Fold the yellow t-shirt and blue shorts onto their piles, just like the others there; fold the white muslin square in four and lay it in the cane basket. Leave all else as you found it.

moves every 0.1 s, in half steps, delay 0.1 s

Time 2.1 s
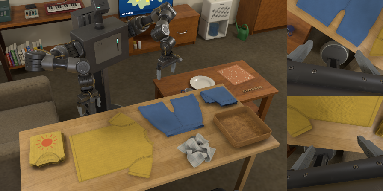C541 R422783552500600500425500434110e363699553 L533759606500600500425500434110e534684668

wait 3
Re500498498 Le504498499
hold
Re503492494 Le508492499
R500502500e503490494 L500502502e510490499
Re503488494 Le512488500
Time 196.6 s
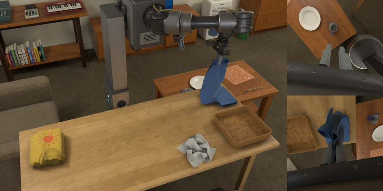C541 R612741611500600500462500592007e612647556 L571773709526597500452513413020e487752698

hold
hold
hold
hold
hold
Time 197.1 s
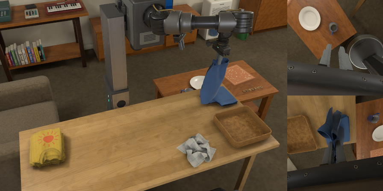C541 R612741611500600500462500592007e612647556 L571773709526597500452513413020e487752698

hold
hold
hold
hold
hold
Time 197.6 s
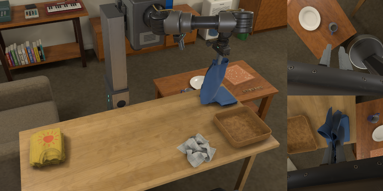C541 R612741611500600500462500592007e612647556 L571773709526597500452513413020e487752698

hold
hold
hold
hold
hold
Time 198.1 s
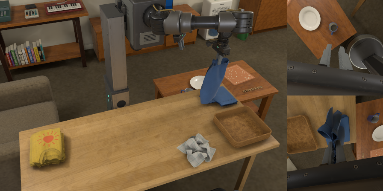C541 R612741611500600500462500592007e612647556 L571773709526597500452513413020e487752698

hold
hold
hold
hold
hold
hold
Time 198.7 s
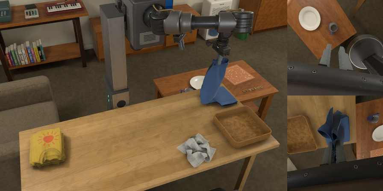C541 R612741611500600500462500592007e612647556 L571773709526597500452513413020e487752698

R507498495498500498500
R516498490496500497500
R522498487496500497500
R524498485497502495500
R525496483497502495500
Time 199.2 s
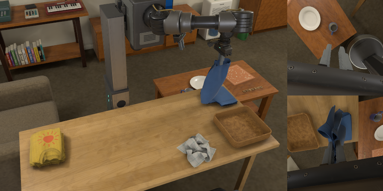C541 R615741609501600498462503592007e612647556 L571773709526597500452513413020e487752698

R525496483495500495500
R527498484495500495500
R529500484495502495500
R531500484495502495500e499484506
R531498482495500495500e499474510
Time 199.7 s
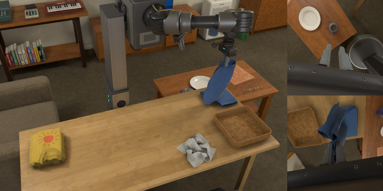C541 R622740605505600493463508593007e612646555 L570773709526597500452513413020e487752698

R533496482495500493500e499480508
R533498481493502493500e501492508
R535502479493502493500e501500506
R538504477493500493500e501502506
R537508479493500491500
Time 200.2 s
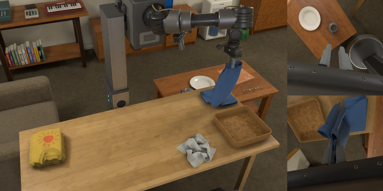C541 R631741600510599488465515592007e612643557 L570773709526597500452513413020e486752698

R535512483493500491500
R521518497491500493500
R506522513491502495500
R494526529491502495500
R486528538491500495500
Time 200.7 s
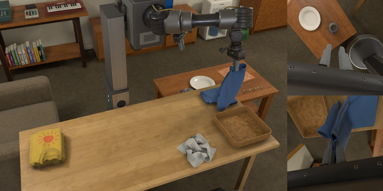C541 R636745599516597481467523591007e613645562 L571773709526597500452513413020e486752698

R482526540493500495500
R484522540495500495500
R484518540497502495500
R486514540497500495500
R486512542497500495500
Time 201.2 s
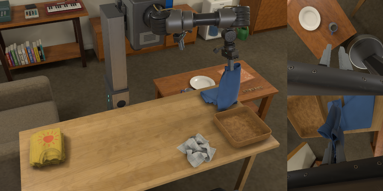C541 R632751609520595476468529590007e615650576 L571773709526597500452513413020e486752698

R484512544497500495500
R484512542497500493500
R484512540497500493500
R484516538e495508552
R487516536499502496500e492502553
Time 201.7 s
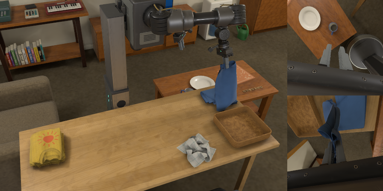C541 R628754620524593473469533589007e614654589 L571773709526597500452513413020e486752698

R487518534499500496500e490496555
R487518534499500496500e489504551
R489516535501500496500e490510543 Le502502500
R490518531501500496500
R490518529501500496500
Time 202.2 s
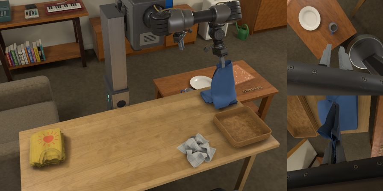C541 R625759629527592473471535589007e612655602 L571772709526597500452513413020e487753698

R488524529
R490520529499500496500
R490520527
R490520525
R491520523500500498500
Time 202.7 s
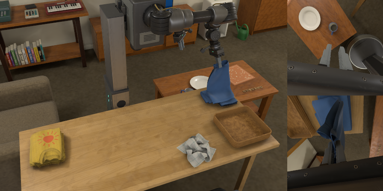C541 R623765636529592472472536589007e609660610 L570773709526597500452513413020e486752698

R493518521501500496500
R491518519
R491518519
R493516517500500498500
hold
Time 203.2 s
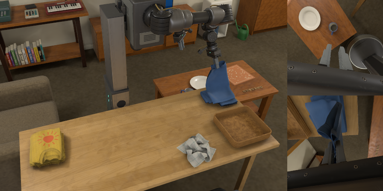C541 R621769641531591472473536589007e607665616 L571773709526597500452513413020e486752698

R499502504500500498500
hold
hold
hold
hold
R495502505
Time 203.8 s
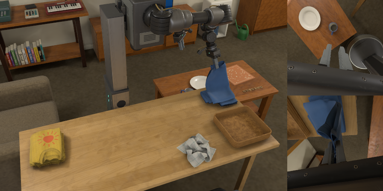C541 R620770642532591473473536589007e606666618 L571773709526597500452513413020e486752698

R492504511
R490506515
R490508517
R487508520
R485510522
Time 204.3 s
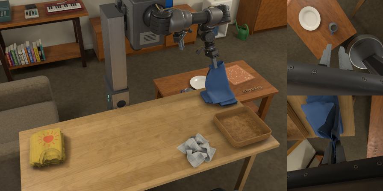C541 R618772645532591473473536589007e605668620 L571773709526597500452513413020e486752698

R485510522498502500500
R485510522
R485508522
R485508522
R485508520
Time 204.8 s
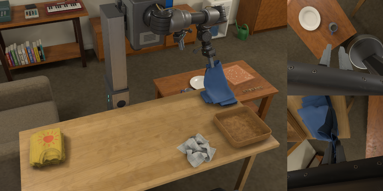C541 R615774651531591471474537589007e601671626 L571773709526597500452513413020e486752698

R487508518
R490506517
R492504515
hold
hold
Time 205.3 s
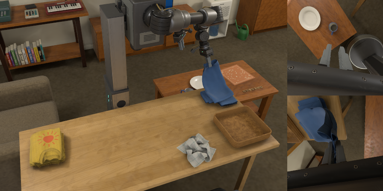C541 R612776655531591471474537589007e598673631 L571773709526597500452513413020e487752698

R500500500
hold
hold
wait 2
R504500503
R508500503500502500500
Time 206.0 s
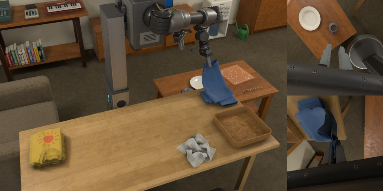C541 R612776656531591472474537589007e598674631 L570773709526597500452513413020e486752698

R511500506500502502500
R513502508500502502500
R517502510502504502500
R517500510
R517500510500504502500
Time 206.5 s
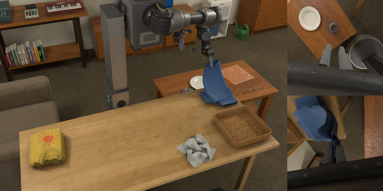C541 R615777658529591471476536590007e597674632 L571773709526597500452513413020e486752698

R515500510
R515500510500502502500
R515500510500502502500
R515502508500504502500
R511500508
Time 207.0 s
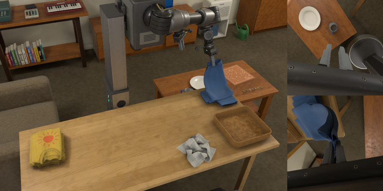C541 R619777660527592470477536590007e595675634 L570773709526597500452513413020e486752698

hold
hold
R500500500
hold
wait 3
R502496488504500503500
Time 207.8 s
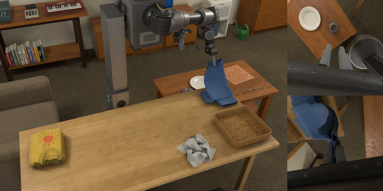C541 R620777661526592470478536590007e594676635 L571773709526597500452513413020e486752698

R505492479508498503500
R508488471510496503500
R509490469509496505500
R507492467511496506500
R509492467511496506500e535476442
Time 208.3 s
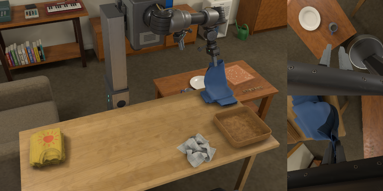C541 R622775656524594476475530592007e601672626 L571773709526597500452513413020e487752698

R507494465511496506500
R509496465511496506500
R509498465513496508500e529500423
R509502463513496508500e526508419
R510506461515496508500e522508414
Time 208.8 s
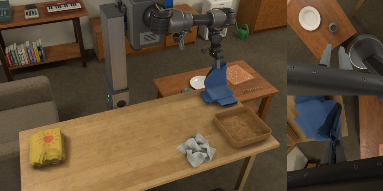C541 R624774647520597486470519593007e609668609 L570773709526597500452513413020e487752698

R512506461515496508500
R511508463515496508500
R509510465517496509500
R509514465517494510500
R511514463517494510500
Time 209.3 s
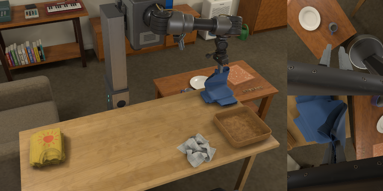C541 R627776638513599500466505594007e614670589 L570773709526597500452513413020e486752698

R511516463517496510500
R511514465517498510500
R509516467517498510500
R509518469519500509500
R509522469519500509500
